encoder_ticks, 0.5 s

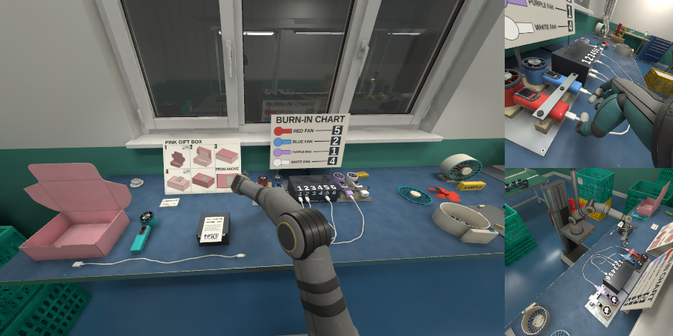R joints -9 41 18 72 118 -75 -33, 616 59 85, 48 -5 -87, -6 -100 2, 13, tips 14 22 90, 14 57 92, 6 37 62. Torso joints 363. Base. Camera 29 155 617, 85 -4 -53, -4 -100 0
1947,2511,2258,2872,3393,1193,1672,13,14,22,90,14,57,92,6,37,62,363,0,0,2048

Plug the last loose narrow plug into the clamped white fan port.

1950,2485,2263,2898,3399,1187,1673,13,13,21,90,14,57,91,6,37,62,363,0,0,2048
